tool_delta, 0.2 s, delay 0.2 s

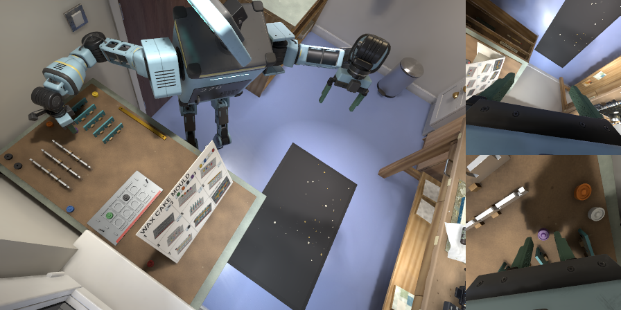R -537 1078 555, 1 100 -1, -67 1 74, 42. L 516 695 543, -6 94 -33, 98 0 -20, 110. Base. Camera 1974, 16 90 40, 98 -18 0

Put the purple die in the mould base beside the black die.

R497499523500500500500 L500500500
